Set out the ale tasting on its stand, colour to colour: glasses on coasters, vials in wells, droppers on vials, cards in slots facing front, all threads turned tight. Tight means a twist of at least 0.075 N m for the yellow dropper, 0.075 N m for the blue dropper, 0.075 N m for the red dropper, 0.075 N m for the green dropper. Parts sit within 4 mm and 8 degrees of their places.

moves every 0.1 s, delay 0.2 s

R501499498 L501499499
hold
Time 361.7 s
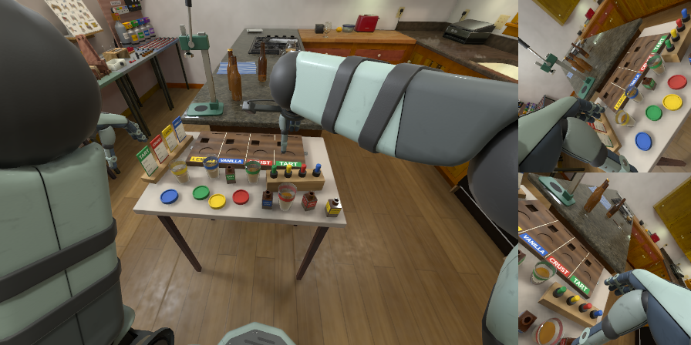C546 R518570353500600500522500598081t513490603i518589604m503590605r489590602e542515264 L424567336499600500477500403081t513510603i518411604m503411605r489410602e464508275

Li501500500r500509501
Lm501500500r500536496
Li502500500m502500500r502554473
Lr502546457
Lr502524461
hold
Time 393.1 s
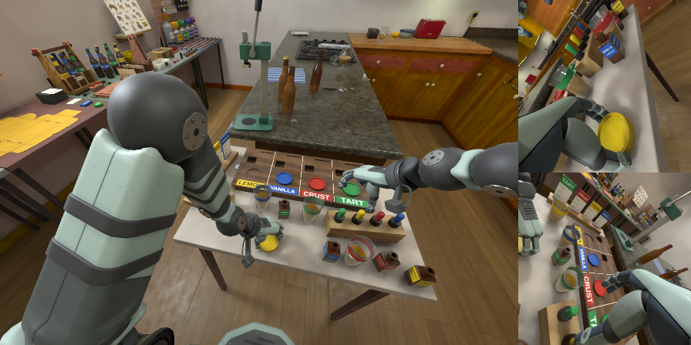C546 R562596324500600501455499589073t512496604i520582605m505582605r491534555e607530244 L506639315499600500411499455059t513496604i520425606m505425605r491466555e474524293

Lt501484500i499507500m500508499
L499499499r500500497
L499491499t501485499i500507500m500509499
L499480500r500500498
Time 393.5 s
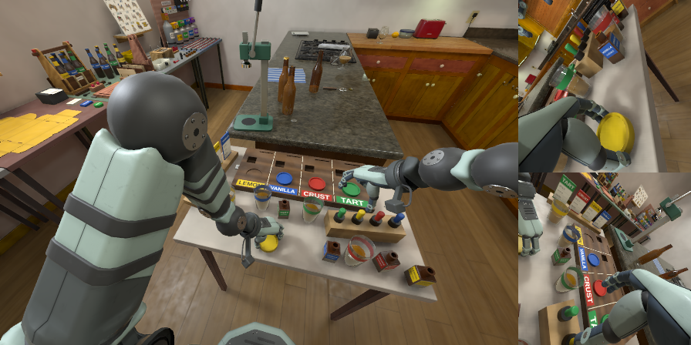C546 R562596324500600501455499589073t512496604i520582605m505582605r491534555e607530244 L506639315499600500411499455057t513494605i520425606m505425605r491466554e474524293

L498465505500499499500r500500498
L497455511r500500498
L495453521500498500500
L493458531500498500500r500499498
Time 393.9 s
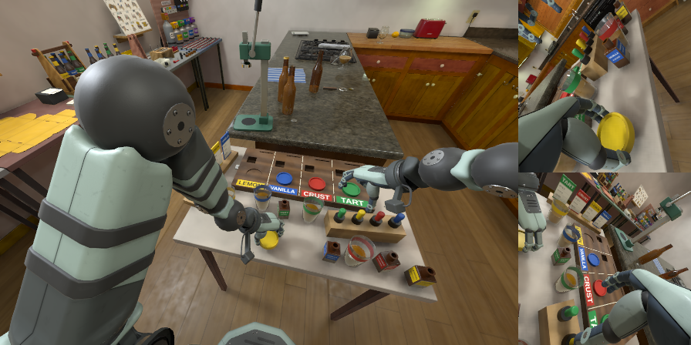C546 R562596324500600501455499589073t512496604i520582605m505582605r491534555e607530243 L506628316500600500411500454056t513494605i520426605m505425605r491466551e469515284

L492467541500497500500
L491475547500497500500
L490483550500496500500r500499498
L489488551501496500500
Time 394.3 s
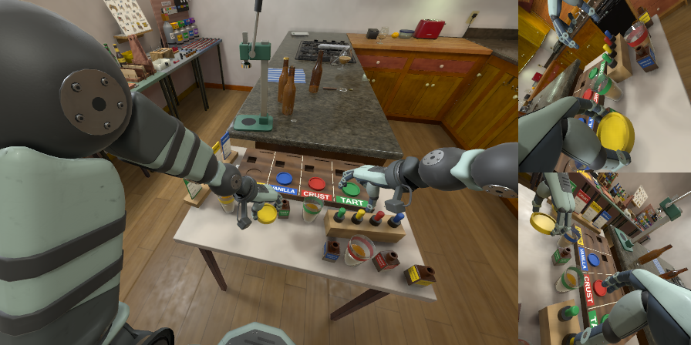C545 R562596325500600501455499589073t512496604i520582605m505582605r491534555e607530244 L504612330500600500413500451056t513494605i520426605m505425605r491465549e463511282

L489494552501496500500
L489497552501496500500
L490502552500496500500
L490507552500496500500
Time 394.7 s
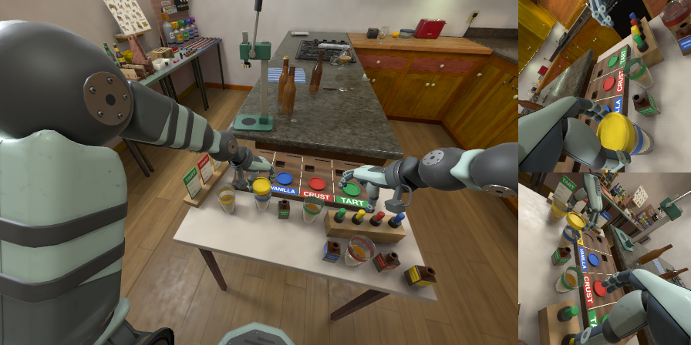C546 R562596324500600501455499589073t512496604i520582605m505582605r491534555e607530244 L500608349499600500415499447056t513494605i520426605m505425605r491465547e460515288

L490515550501496500500
L491522545501496500500
L493533534501497500500
L495539523
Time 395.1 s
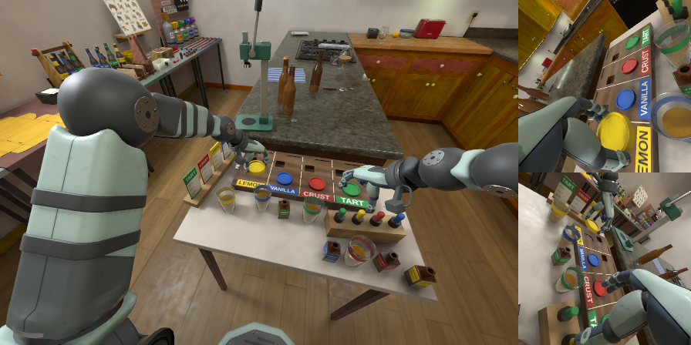C546 R562596324500600501455499589073t512496604i520582605m505582605r491534555e607530243 L496612373499600500418499442056t513494605i520426605m505425605r491465547e457531304

L497535512501499499500
L499526504
L500513499
L500504498
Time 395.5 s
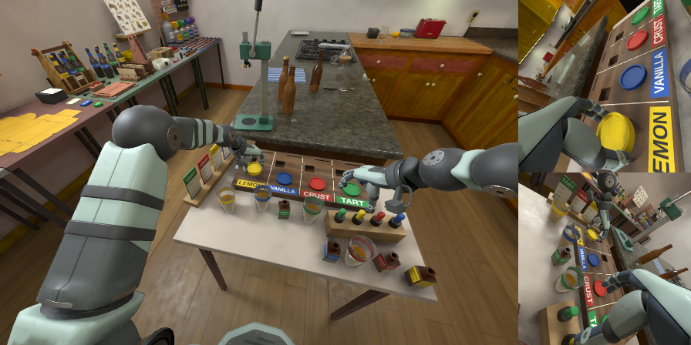C546 R562596324500600501455499589073t512496604i520582605m505582605r491534555e607530243 L494626382499600500419499441056t513494605i520426605m505425605r491465547e457542311

hold
hold
L499499499
hold
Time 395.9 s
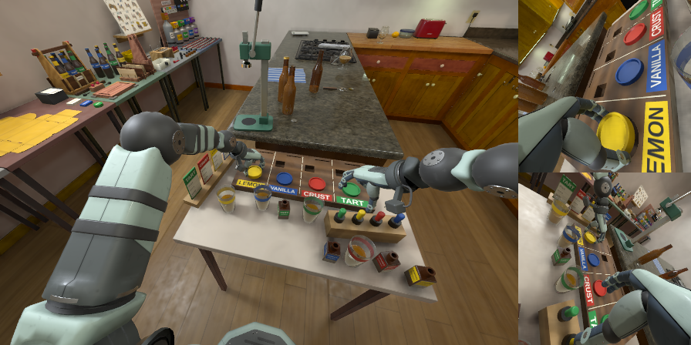C546 R562595324500600501455499589073t512496604i520582605m505582605r491534555e607530243 L494630382499600500420500441056t513494605i520426605m505425605r491465547e457544312

hold
L499498498
hold
hold
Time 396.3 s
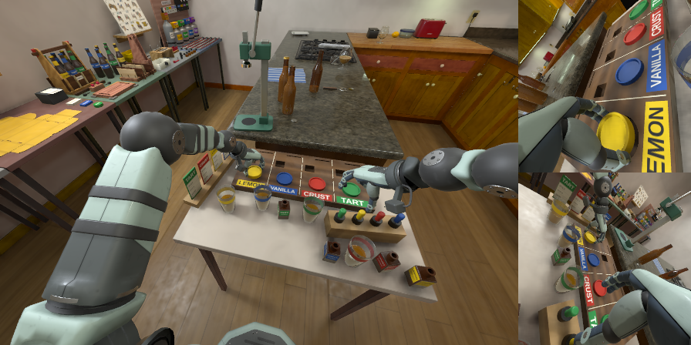C546 R562596324500600501455499589073t512496604i520582605m505582605r491534555e607530243 L494630382499600500420500441056t513494605i520426605m505425605r491465547e457544312

hold
L500501499500500501500
L500504498501500502500t500489499i499505500m501507499r500499500
L500505498501500502500t500496500i500502500m500502500r500499500
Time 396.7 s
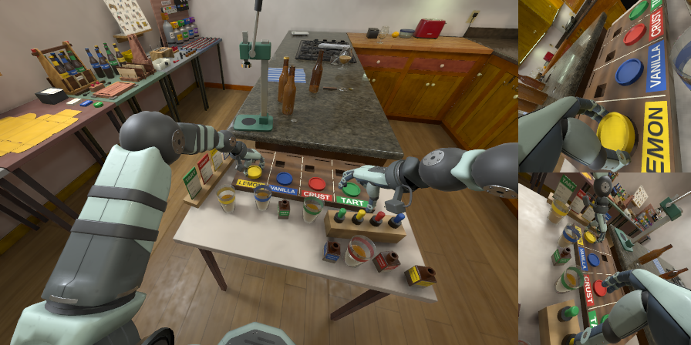C546 R562596324500600501455499589073t512496604i520582605m505582605r491534555e607530243 L494629382499600500420500441056t513494605i520426605m505425605r491465547e457544312

L499505499t500501500i500499500m500499500r500501500
L499503499r500501500
L499502499i500499500m500499500
L499501499t500501500i500499500m500499500
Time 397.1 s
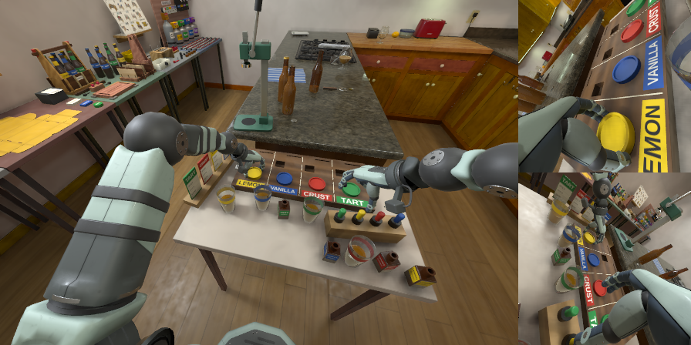C546 R562596324500600501455499589073t512496604i520582605m505582605r491534555e607530243 L494632382497600501420498441059t513496605i521425605m505425605r491464547e458545312

Lt500503500i500497500m500497500
Lt500506500i500495500m500494500r500500502
Lt500505500m500493500r500501505
Li499498500m500494500r500502505
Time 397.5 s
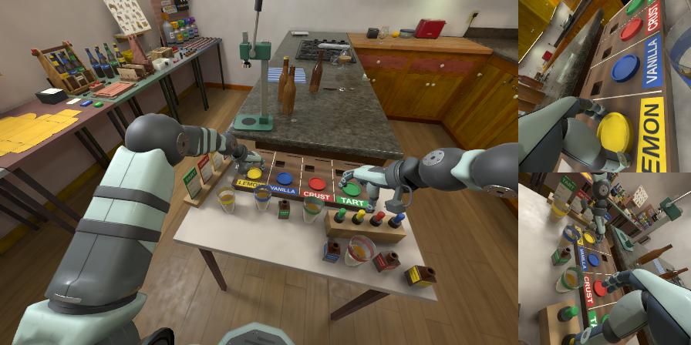C546 R562596324500600501455499589073t512496604i520582605m505582605r491534555e607530243 L494632382497600501420499441061t513497605i521423605m505424605r491465547e458545312

Lm500496500r500501505
Lm500497500r500500504
L500500498m500498500
Lm500499500
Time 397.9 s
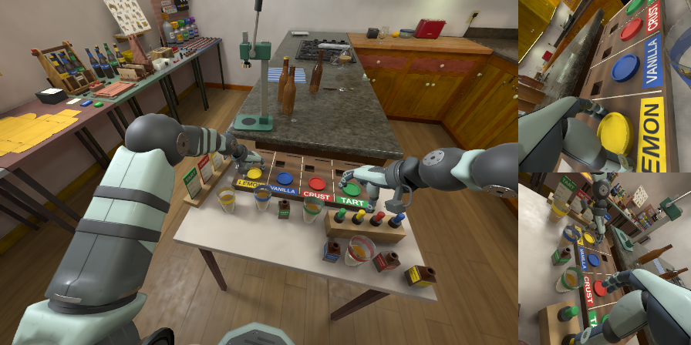C546 R562596324500600501455499589073t512496604i520582605m505582605r491534555e607530243 L494632382497600501420499440071t513502605i520419605m505417605r492467553e458545312

L500500499
Lm501501500
hold
R500502495500499500500 L499494499m500501500
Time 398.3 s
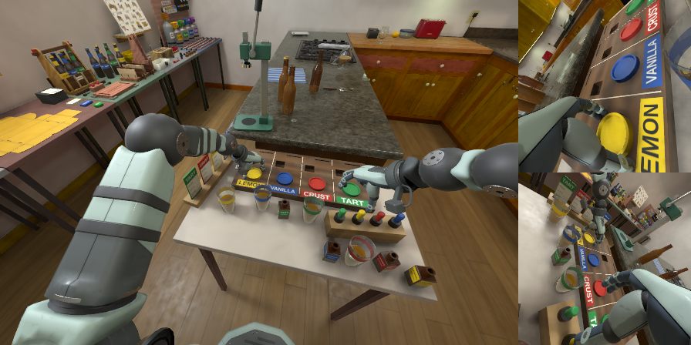C546 R562596324500600501455499589073t512496604i520582605m505582605r491534555e607530243 L494632382497600501420499440072t513502605i520419605m505416605r491466555e458545312

R502506488500497500500 L499484498m500502500
R505513477500495500500 L502472492t500501500i500499500m500501500
R508519466500493500500 L505462479
R510524459500492500500e523526475 L509462465
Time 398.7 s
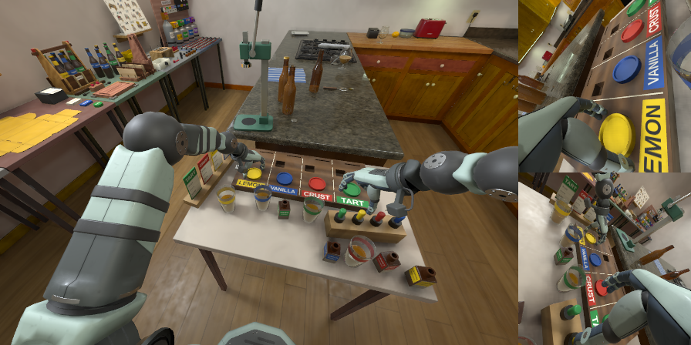C546 R562597321500600501452499588073t512496604i520582605m505582605r491534555e610532240 L494628381497600501420498440071t513502605i520419605m505418605r491466555e458541310

R510527457500491500500e523531473 L512469454499500499500
R507526465500493500500e518529478 L514479448
R504522479500495500500 L513485446499500499500
R501515490 L510492454
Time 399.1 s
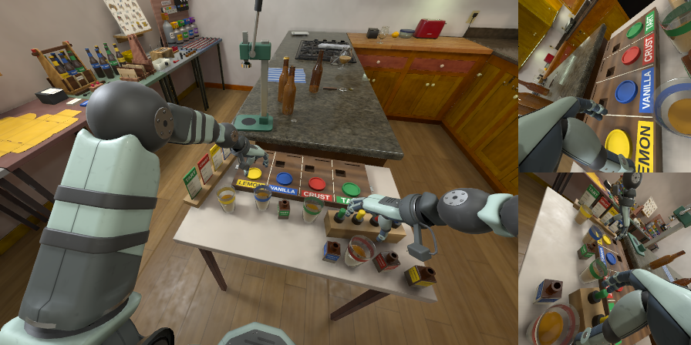C545 R566608305500600501442499582073t512496604i520582605m505582605r491534555e619544229 L498615367498600501420499440072t513503604i520418605m506418605r491466555e460524298

L506500468
L503504483499500499500
L501503493
hold
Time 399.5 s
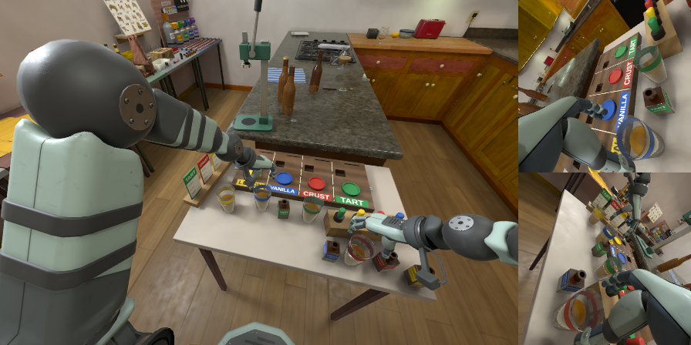C545 R567613302499600501440499580073t512496604i520582605m505582605r491534555e621547228 L502612351499600501420499440072t513503604i520418605m506418605r491466555e463517290

hold
hold
L498509499
L497518499t500498500i500501500m500502500
